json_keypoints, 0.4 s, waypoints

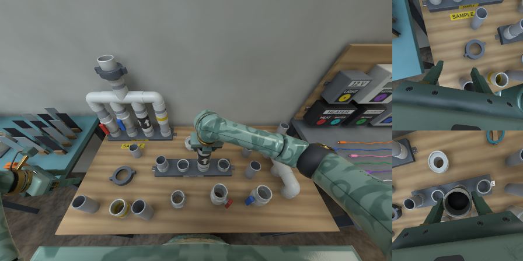R 448 -36 904, 26 1 -97, 1 -100 -1, 64. L 336 472 888, 45 -21 -87, -42 -91 0, 66. Base. Head 0 50. Camera 133 0 1397, 64 0 -77, 0 -100 0
{"right": {"points": [417.3, -37.5, 1019.6, 447.9, 5.8, 904.1, 448.9, -77.8, 903.3]}, "left": {"points": [282.3, 496.8, 992.2, 318.4, 432.5, 888.1, 354.5, 510.9, 888.0]}, "base": [0.0, 0.0, 0.000], "head": [-0.002, 0.873]}

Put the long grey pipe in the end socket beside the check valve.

{"right": {"points": [412.6, -34.4, 1067.8, 442.3, 15.6, 952.5, 446.0, -79.7, 951.5]}, "left": {"points": [282.8, 496.8, 992.3, 318.8, 432.5, 888.2, 354.9, 510.9, 888.1]}, "base": [0.0, 0.2, 0.000]}
